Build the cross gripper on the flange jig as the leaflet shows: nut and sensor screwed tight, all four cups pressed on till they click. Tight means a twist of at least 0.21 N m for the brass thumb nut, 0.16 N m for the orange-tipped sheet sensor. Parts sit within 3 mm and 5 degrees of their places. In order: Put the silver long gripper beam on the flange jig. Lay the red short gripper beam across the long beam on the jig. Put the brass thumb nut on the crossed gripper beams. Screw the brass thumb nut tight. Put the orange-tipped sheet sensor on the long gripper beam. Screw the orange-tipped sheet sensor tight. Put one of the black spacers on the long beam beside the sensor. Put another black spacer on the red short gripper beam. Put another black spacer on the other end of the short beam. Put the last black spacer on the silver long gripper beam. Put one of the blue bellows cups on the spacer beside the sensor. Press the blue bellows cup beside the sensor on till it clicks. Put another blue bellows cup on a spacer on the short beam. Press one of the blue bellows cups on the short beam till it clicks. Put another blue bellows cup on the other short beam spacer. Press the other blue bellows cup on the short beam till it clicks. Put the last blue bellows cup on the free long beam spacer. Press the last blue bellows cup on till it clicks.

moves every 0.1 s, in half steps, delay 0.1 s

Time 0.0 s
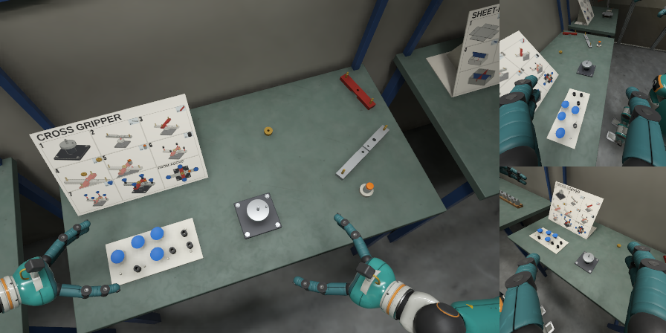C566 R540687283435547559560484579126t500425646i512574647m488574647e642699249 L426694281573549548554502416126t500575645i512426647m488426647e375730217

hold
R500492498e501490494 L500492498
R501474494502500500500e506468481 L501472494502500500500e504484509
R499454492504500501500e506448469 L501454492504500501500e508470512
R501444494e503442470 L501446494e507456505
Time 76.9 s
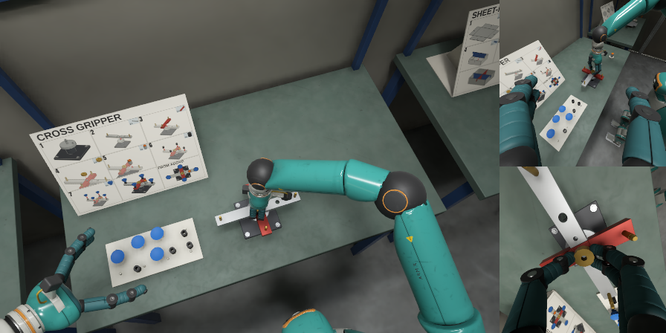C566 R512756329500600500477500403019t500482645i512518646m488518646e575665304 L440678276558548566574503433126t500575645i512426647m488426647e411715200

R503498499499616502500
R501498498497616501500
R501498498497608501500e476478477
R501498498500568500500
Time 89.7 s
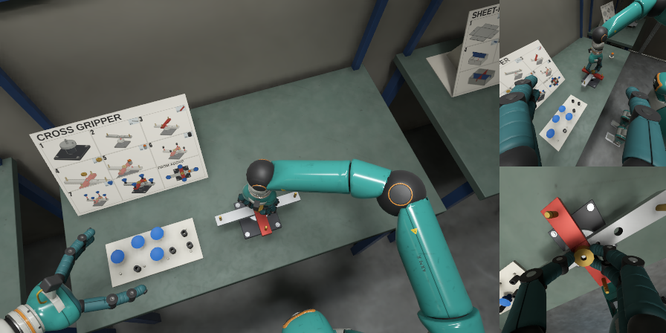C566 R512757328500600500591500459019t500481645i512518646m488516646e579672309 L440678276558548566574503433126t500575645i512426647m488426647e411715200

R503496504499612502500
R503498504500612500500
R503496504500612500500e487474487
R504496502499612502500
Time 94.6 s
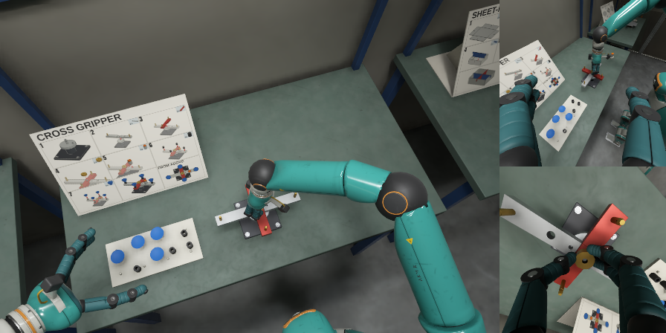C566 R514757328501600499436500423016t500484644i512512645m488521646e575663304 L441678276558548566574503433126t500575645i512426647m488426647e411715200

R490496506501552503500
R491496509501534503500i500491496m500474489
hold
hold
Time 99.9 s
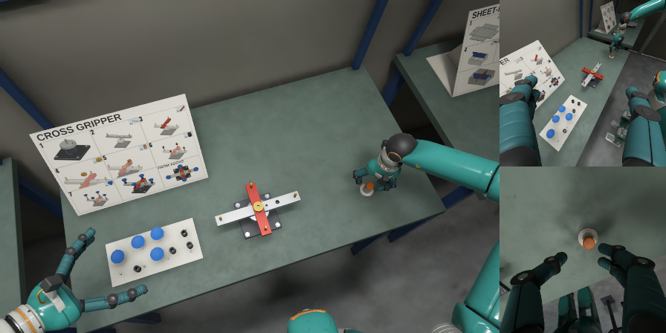C566 R597759347500600500599500487046t500468646i512531647m488531647e646671299 L440678276558548566574503433126t500575645i512426647m488426647e410715200

R502500500500498500500
hold
hold
hold
hold
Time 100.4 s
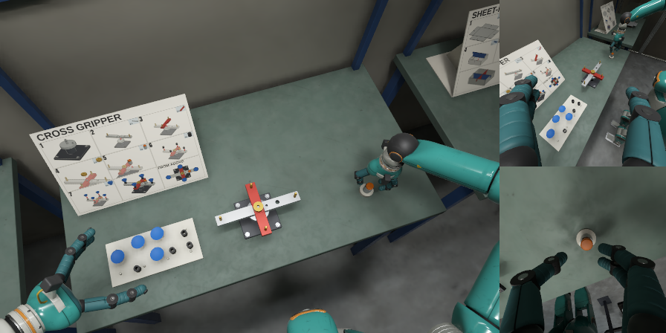C566 R597759348500600500599500488046t500468646i512531647m488531647e646671298 L440678276558548566574503433126t500575645i512426647m488426647e410715200

R505516505t500506500i500494500m500495500
R512530511
R511538508m500495500
R504540503t500506500i500494500m500495500
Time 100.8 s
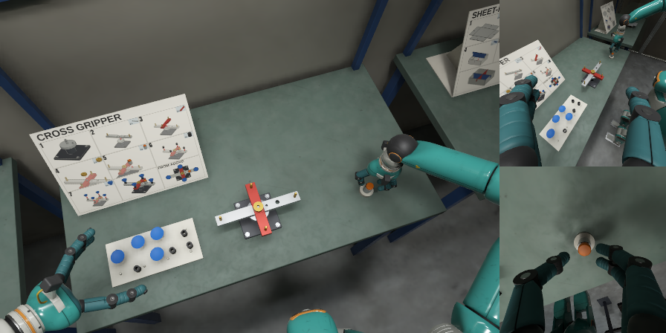C566 R599764349500600500599500488036t500473646i512526647m488526647e646673300 L440678276558548566574503433126t500575645i512426647m488426647e410715200

R500536500t500506500i500494500m500495500e490510510
R500530500t500506500i500494500m500495500e490506508
R500520500t500506500i500494500m500495500
R500512500t500506500i500494500m500495500
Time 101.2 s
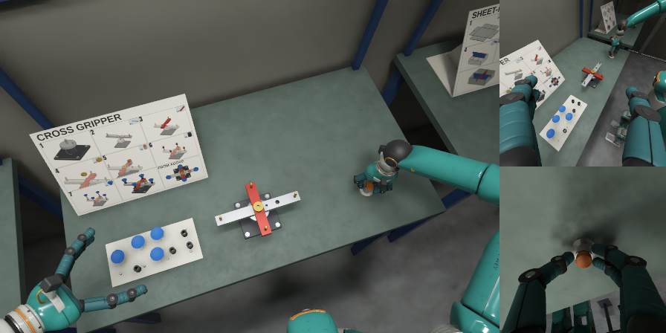C566 R599770349500600500599500488025t500479646i512520647m488522647e644675301 L440678276558548566574503433126t500575645i512426647m488426647e410715200

R500506500t500506500i500494500m500495500
R500504500t500500499i500499500m500495500
Rt500504499i500497499m500498500
Rt500510496i500492497m500495498
Rt500516494i500488495m500491496
Rt500517493i500487495m500489496
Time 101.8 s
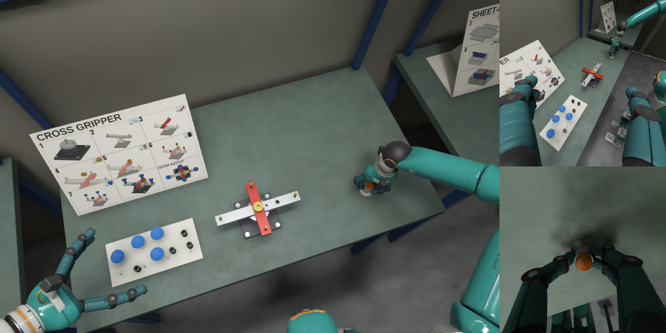C566 R599771349500600500599500488018t500482646i512517647m488518647e644676302 L440678276558548566574502433126t500575645i512426647m488426647e410715200

R500498500
R498478498
R488456498500492500500
R459450492500462498500t500515494
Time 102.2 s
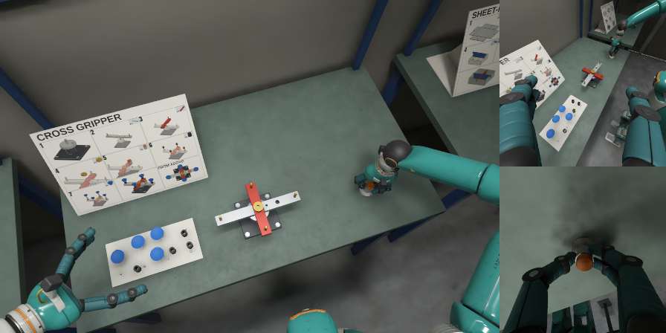C566 R599768349500600500599500489017t500483645i512516647m488517646e644675301 L440678276558548566574502433126t500575645i512426647m488426647e410715200

R430456484500430498500
R414460480500414500500
R412462482500410500500e456484517
R410462479500408500500e447484520
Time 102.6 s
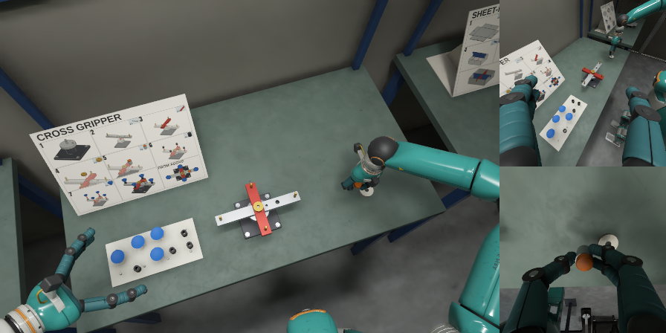C566 R581758345500600500587500549017t500483645i512516647m488517646e637671304 L440678276558548566574503433126t500575645i512426647m488426647e410715200

R408460479500410500500e447490520
R408464479500410500500e445492519
R410462481500410500500
R410458480500410500500
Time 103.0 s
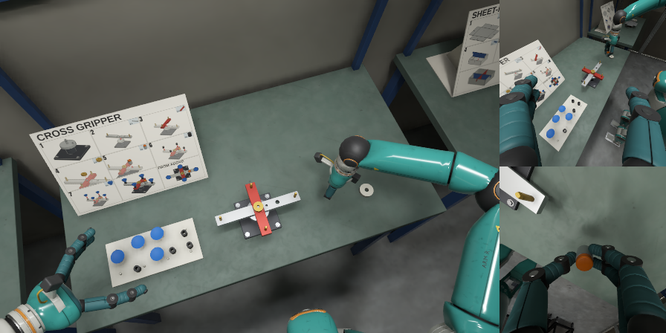C566 R561749340500600500536500593017t500483645i512516647m488517646e625669308 L440678276558548566574502433126t500575645i512426647m488426647e410715200

R410458480500410500500
R406468479500408500500
R406484479500410500500e422504511
R410506480502412500500e425510509
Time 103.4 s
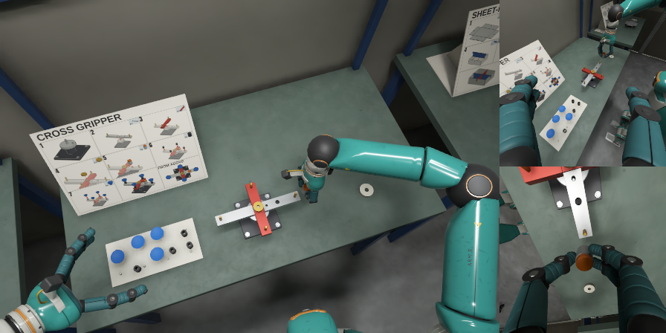C566 R541743336500600499468501595017t500483645i512516647m488517646e609669311 L440678276558548566574503433126t500575645i512426647m488426647e410715200

R418520483502414500500
R442540486500434500500
R467540493500458500500
R486526497500478500500
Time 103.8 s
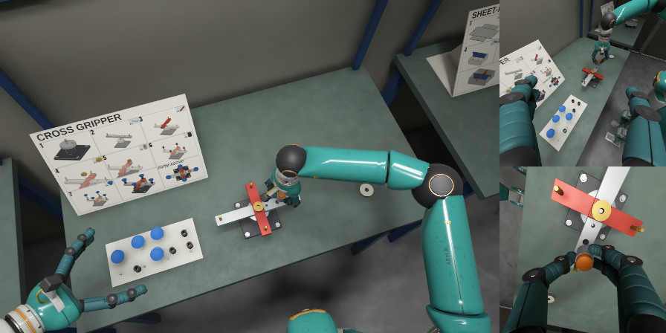C566 R528749333501600499428501570017t500483645i512516647m488517646e599673313 L440678276558548566574502433126t500575645i512426647m488426647e410715200

hold
R500500500
hold
hold
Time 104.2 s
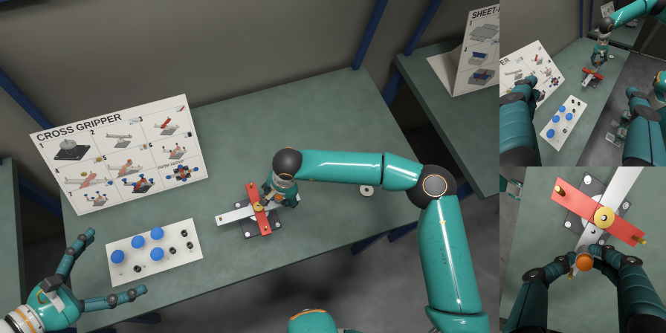C566 R527751333501600499424501565017t500483645i512516647m488517646e597676313 L440678276558548566574503433126t500575645i512426647m488426647e410715200

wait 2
R500504500498500502500
R500510502493500503500
R502510502
R502508500
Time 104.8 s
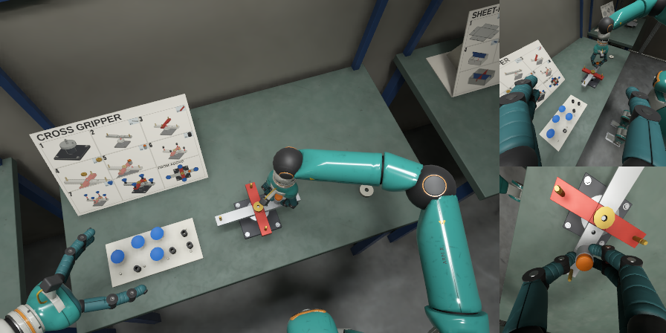C566 R527752333499600497424501565017t500483645i512516647m488517646e597677313 L440678276558548566574503433126t500575645i512426647m488426647e410715200

R500508500
R500512500
hold
hold
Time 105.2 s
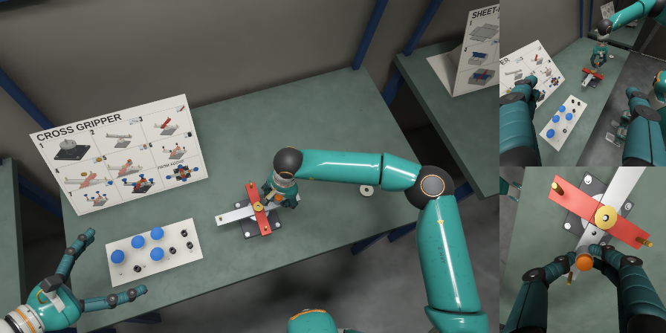C566 R527754333499600496424502565017t500483645i512516647m488517646e597678314 L440678276558548566574503433126t500575645i512426647m488426647e410715200

R502502500
hold
R502502500500502500500
R500502500500516500500
R500502500500534500500
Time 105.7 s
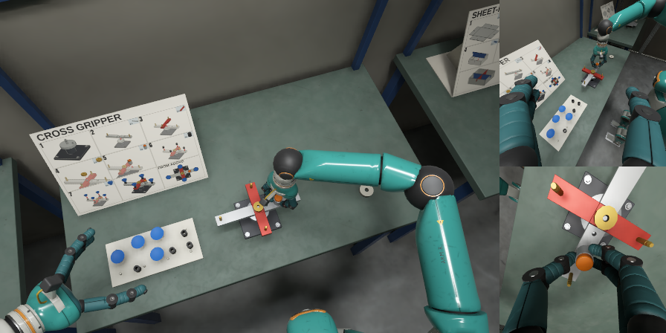C566 R527754333499600497425502567016t500483645i512516647m488517646e597678314 L440678276558548566574502433126t500575645i512426647m488426647e410715200

R500502500498566502500
R500502500498596502500e501482496
R500502500500608500500
R500502500500610500500
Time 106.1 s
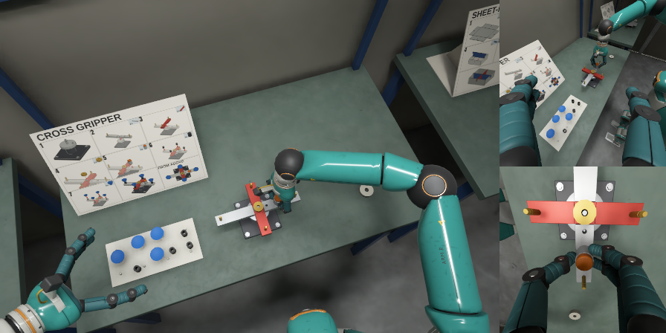C566 R526754333497600497472502596016t500483645i512516647m488517646e597676313 L440678276558548566574502433126t500575645i512426647m488426647e410715200

R500502500500610502500
R500502500498610502500e493478493
R500502502498608502500
R500502502500608500500
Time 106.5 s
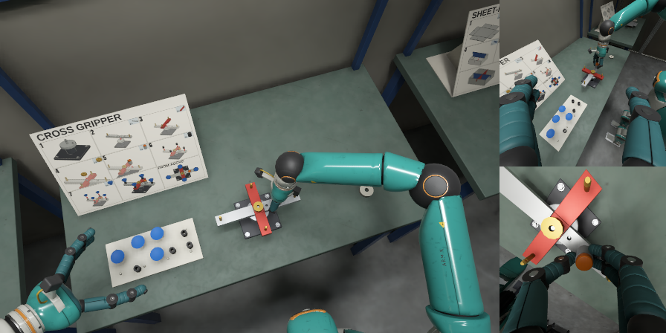C566 R526754333496600500552502585016t500483645i512516647m488517646e596672312 L440678276558548566574503433126t500575645i512426647m488426647e410715200

R500500500500608500500
R500502500498610502500e484476490
R500502500498610502500
R500500500500608502500
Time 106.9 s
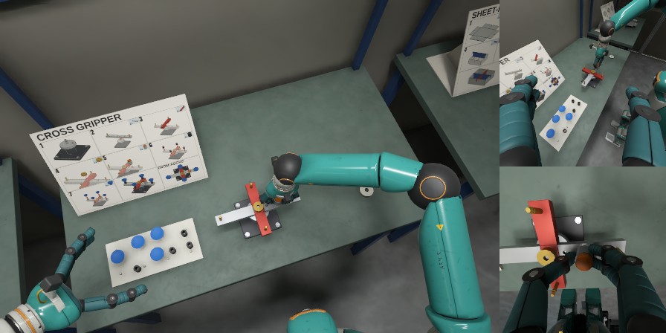C566 R526754333498600503600502509016t500483645i512516647m488517646e593666309 L440678276558548566574502433126t500575645i512426647m488426647e410715200

R500500500500608500500
R500502500498608500500e475478485
R500502500498608502500
R500502500500608502500m500489496
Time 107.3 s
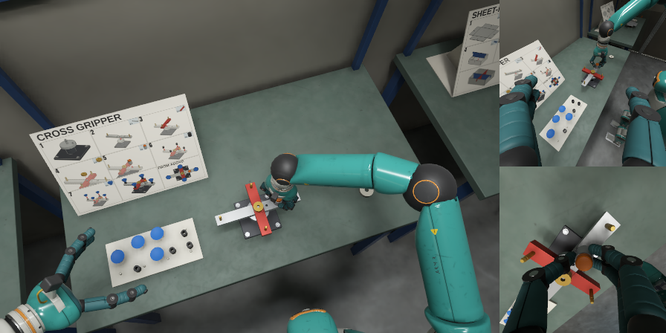C566 R526754333501600503581501441017t500483645i512516647m488517646e589663307 L440678276558548566574503433126t500575645i512426647m488426647e410715200

R500502500500608502500
R500500500498610500500
R500500500498610500500e473482484
R498500498500608502500
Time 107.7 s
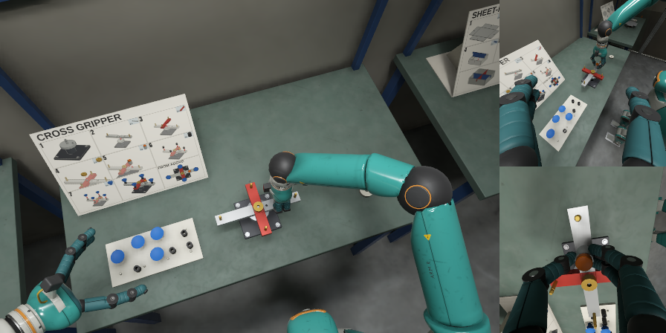C566 R527754334504600501511501401016t500483645i512516647m488517646e584659305 L440678276558548566574502433126t500575645i512426647m488426647e411715200

R498500498500608502500e487492491
R498500498500608502500e493498496
R500502500500608502500e498500500
R498502500498608502500e505508505
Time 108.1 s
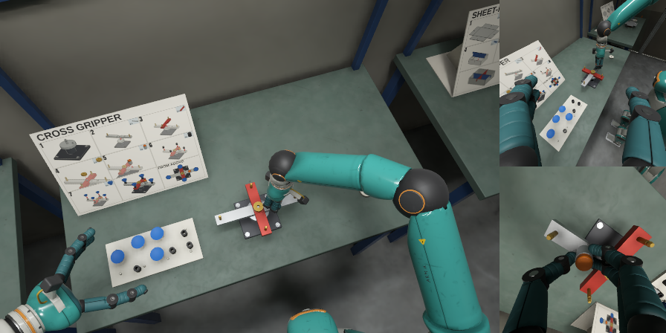C566 R527754333503600499434502425016t500483645i512516647m488517646e581657302 L440678276558548566574503433126t500575645i512426647m488426647e410715200

R498500500498608502500
R498500500498602500500
R498500500500564500500
hold
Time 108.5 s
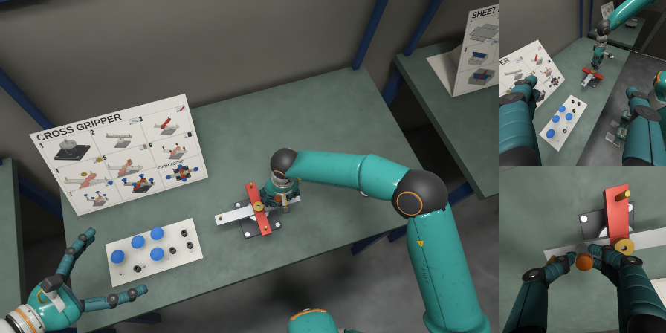C566 R527754333502600497400502494016t500483645i512516647m488517646e579656301 L440678276558548566574503433126t500575645i512426647m488426647e411715200

hold
hold
R498502502504496503500t500508497i500494498m500494498
R500500502507490506500t500499500i500499500m500499500
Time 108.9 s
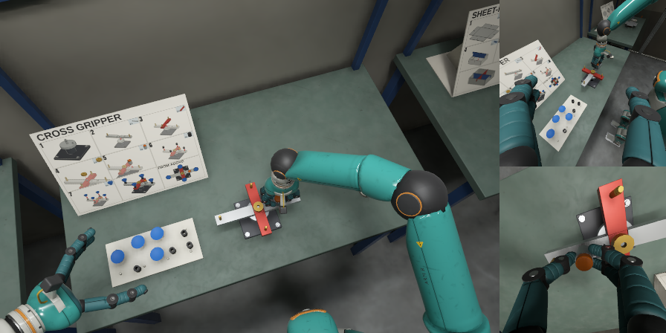C566 R527754333502600497400502494016t500483645i512516647m488517646e579655301 L440678276558548566574503433126t500575645i512426647m488426647e411715200

R500500502505474503500t500499500i500502500m500502500
R500502502502452500500t500498500i500503500m500503500
R500502502500422500500t500497500i500504500m500504500
R500500502500398498500t500495500i500505500m500505500
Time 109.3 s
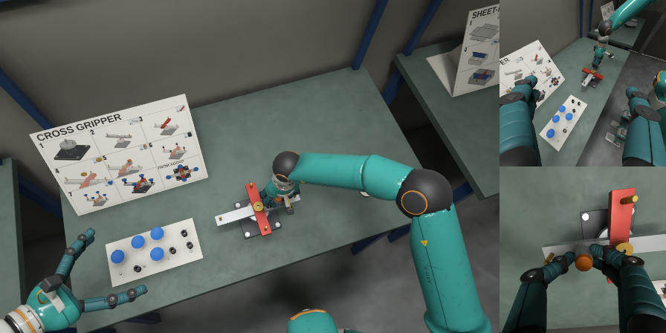C566 R527755333500600500406500467022t500480646i512519647m488519646e582655302 L440678276558548566574503433126t500575645i512426647m488426647e411715200

R500500502502390498500t500495500m500503500
R500500502502386500500t500497500
R500502500500386498500
R500502500500386498500
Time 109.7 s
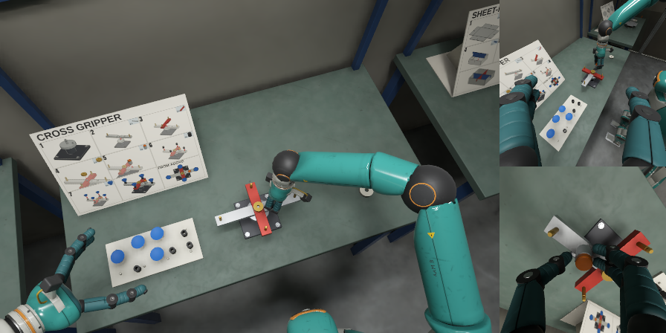C566 R527755333500600500473500404030t500475646i512523647m488522646e588662307 L440678276558548566574503433126t500575645i512426647m488426647e411715200

R498500500502386500500
R498500500502386500500
R498500498500386498500
R500502498500388498500
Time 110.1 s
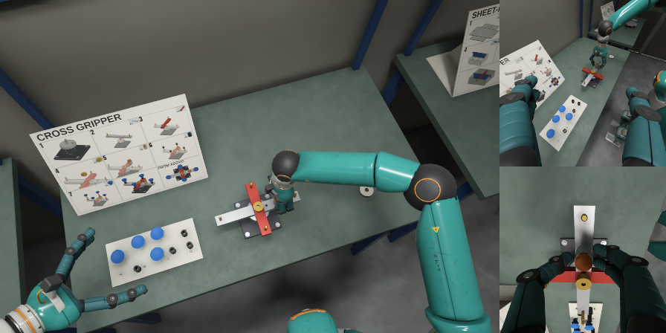C566 R526755333500600500556500417030t500475646i512523647m488522646e591667309 L440678276558548566574503433126t500575645i512426647m488426647e411715200

R500500500502386500500
R500500500502384500500e509514508
R500500498502386498500
R498500498500386498500
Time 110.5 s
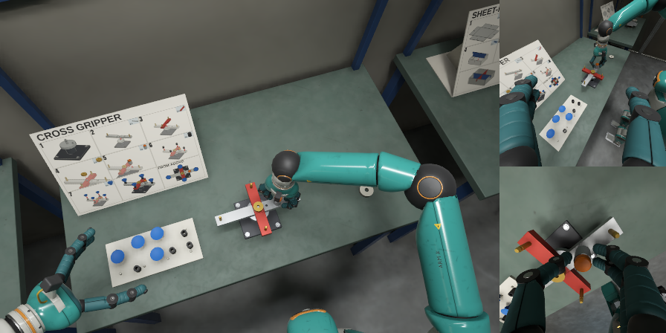C566 R526755333500600500598500479030t500475646i512523647m488522646e593670311 L440678276558548566574502433126t500575645i512426647m488426647e411715200

R500500498500386498500
R502502498500386500500
R502500498500386500500e509512504
R500500500502386500500
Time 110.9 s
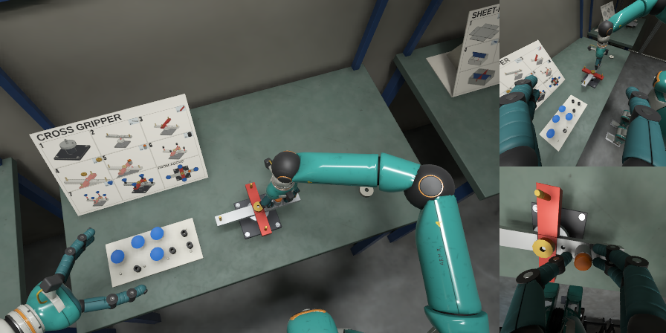C566 R526755333500600500579500561030t500475646i512523647m488522646e595674313 L440678276558548566574503433126t500575645i512426647m488426647e410715200

R500500498502386500500
R502502498500386498500
R502500500500386498500e504510503
R502502500500386500500
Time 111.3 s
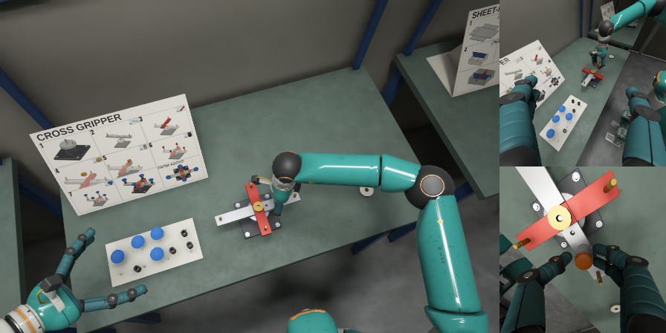C566 R527755333500600500494500600030t500475646i512523647m488522646e597678314 L440678276558548566574502433126t500575645i512426647m488426647e410715200

R500500500502386500500
R502500500502394498500
R502500502500434498500
R500500502500476500500
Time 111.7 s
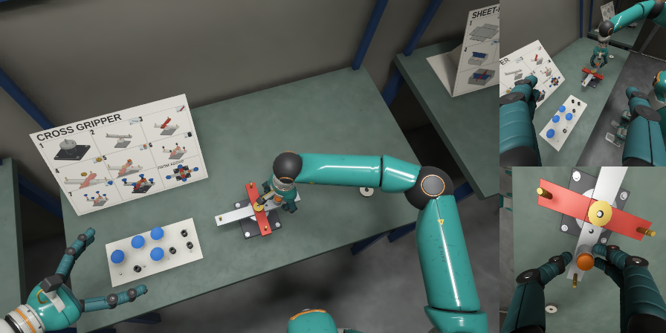C566 R527755333500600500432500573030t500475646i512523647m488522646e598680314 L440678276558548566574503433126t500575645i512426647m488426647e410715200

hold
hold
R500500500500502500500t500505500i500495500m500496500
Rt500506500
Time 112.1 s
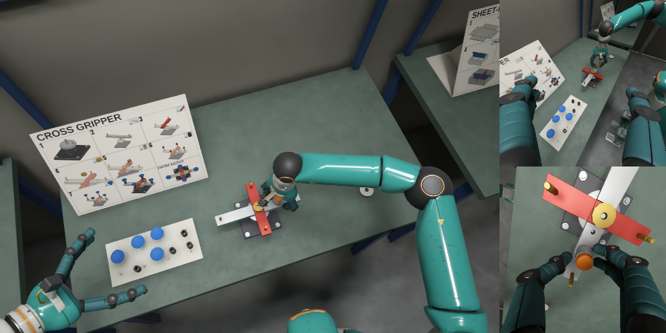C566 R527755333500600500429500570029t500476646i512522647m488522646e598681314 L440678276558548566574503433126t500575645i512426647m488426647e410715200

R500500500500504500500t500506500i500494500m500496500
R500500500500506500500t500506500i500494500m500496501
R500500500500512500500t500506499i500499499m500496500
R500500498500524500500t500501499i500500499m500495500
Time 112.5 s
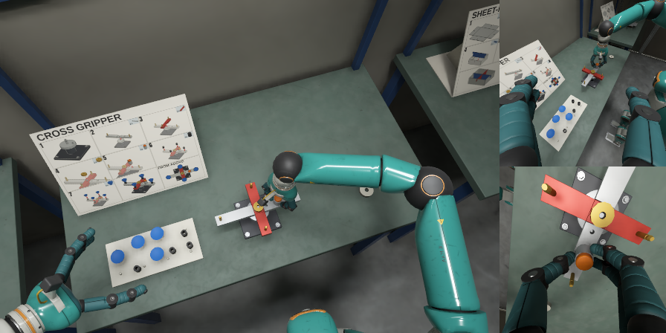C566 R527754333500600500433500574019t500482646i512519647m488518647e598681314 L440678276558548566574503433126t500575645i512426647m488426647e410715200

R500502498498560500500t500502499i500497499m500499499e496488497
R498500500498596502500t500507497i500492498m500495498
R498500500500612502500t500512496i500489497m500492497
R498500500500616500500t500514495i500489497m500491497
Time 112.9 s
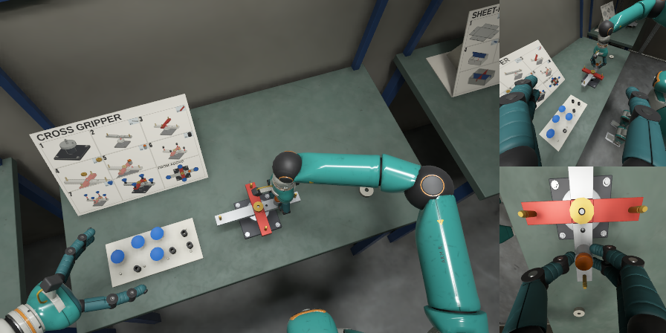C566 R527755333500600500478500598018t500482646i512518647m488517646e597679314 L440678276558548566574502433126t500575645i512426647m488426647e410715200

R498500502498618500500t500515495i500489497m500491497e491482494
R498500502500616502500t500516494i500488496m500490497
R500500502500616502500t500517493i500487495m500490496
R500500502498616500500
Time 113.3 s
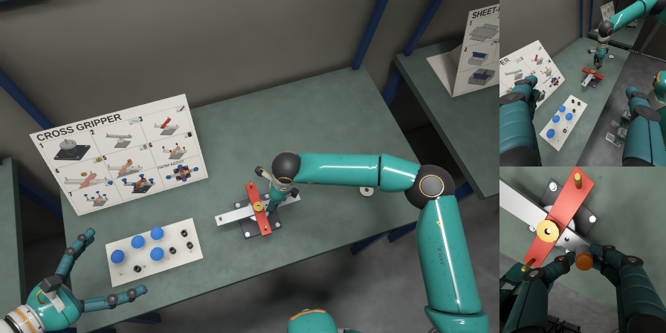C566 R526755332500600500562500579017t500483646i512517647m488516646e596676313 L440678276558548566574503433126t500575645i512426647m488426647e410715200

R499500504498616500500t500516493e489482494
R499500504500616500500
R502498502500618500500
R502498502500618502500
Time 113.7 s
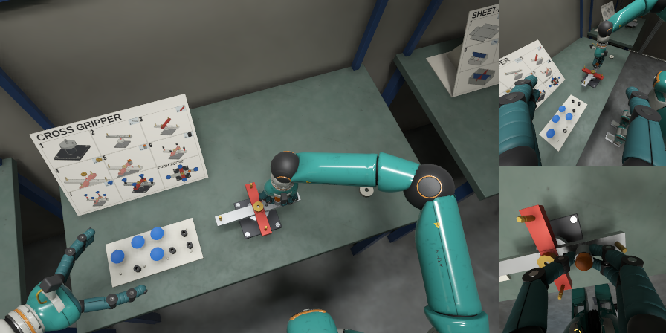C566 R526755333500600500600500502016t500483646i512517647m488515646e594672312 L440678276558548566574502433126t500575645i512426647m488426647e410715200

R502500502500616502500e491478492
R502498502498616500500
R504498503498616500500
R504498503500616502500
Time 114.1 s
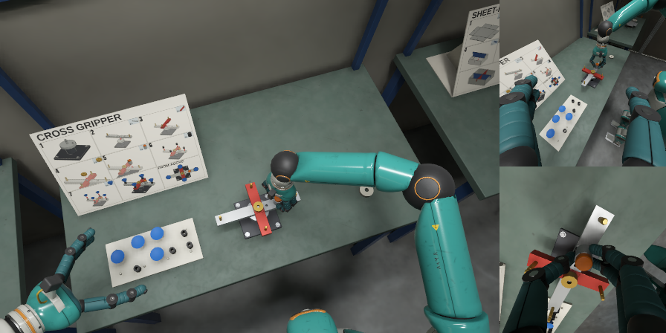C566 R526755333500600500556500417016t500483646i512517647m488515646e591667310 L440678276558548566574502433126t500575645i512426647m488426647e410715200

R504498503500616502500e486474487
R504498501498616500500
R504498501498616500500
R504500499500616502500
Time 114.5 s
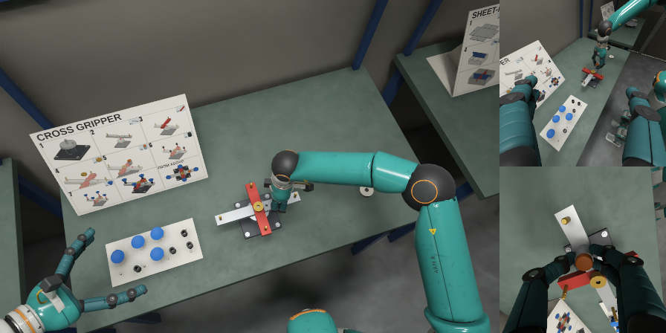C566 R526755334500600500472500404016t500483645i512517647m488516646e588662307 L440678276558548566574503433126t500575645i512426647m488426647e410715200

R502498498500616502500
R502498498498614500500
R500498498498616500500
R500498498500608502500e474474478
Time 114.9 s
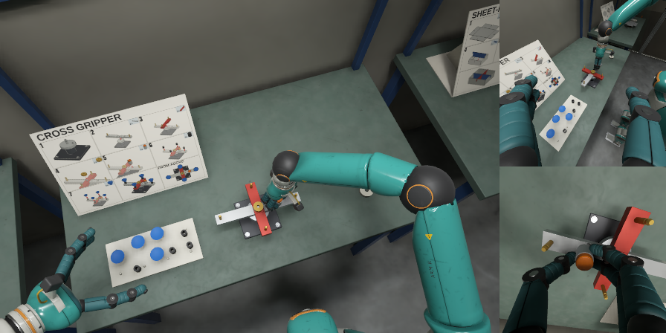C566 R527755333500600500413500451016t500483645i512518647m488516646e585659305 L440678276558548566574503433126t500575645i512426647m488426647e410715200

R500498500500568502500
R498498500
Rt500512496i500490497m500493498
hold
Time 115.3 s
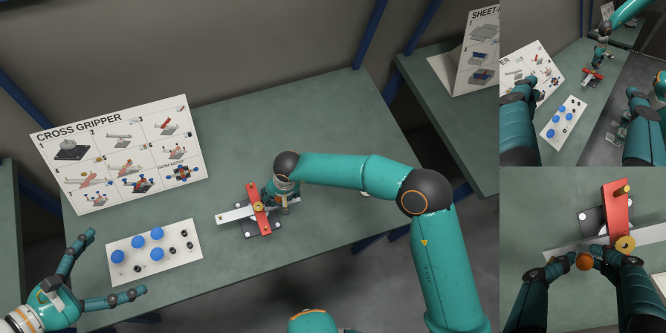C566 R527755333500600500401500490017t500483646i512518647m488516646e582655302 L440678276558548566574502433126t500575645i512426647m488426647e411715200

Rt500509497i500493498m500495499
R500498500500498500500t500503499i500497499m500498499
R500500500500492500500t500500499i500501500m500501500
R500500500500474500500t500498500i500502500m500502500
R500500500500452500500t500497500i500503500m500503500
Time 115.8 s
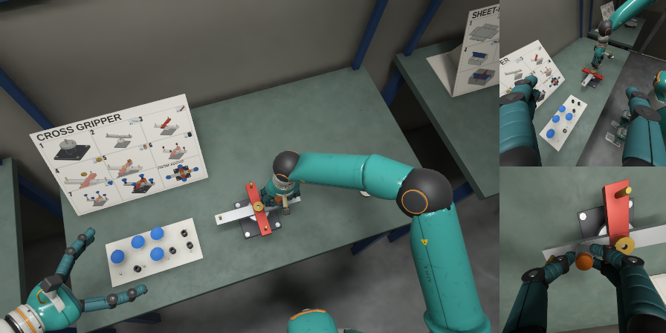C566 R527755333500600500401500484020t500481646i512519647m488517647e582655302 L440678276558548566574503433126t500575645i512426647m488426647e411715200

R500500502502422498500t500497500i500504500m500504500
R500500502502398498500t500495500m500505500
R500500500500388500500t500497500
R500502500500388498500
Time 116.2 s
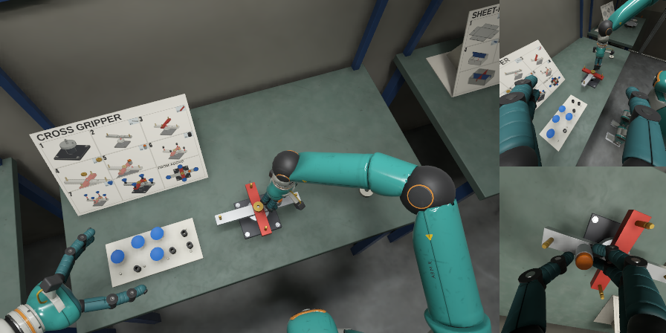C566 R527755333500600500430500428028t500477646i512522647m488521647e585658305 L440678276558548566574503433126t500575645i512426647m488426647e411715200

R500500502502386498500
R498500500502386500500
R498500500500386500500
R498502500500386498500
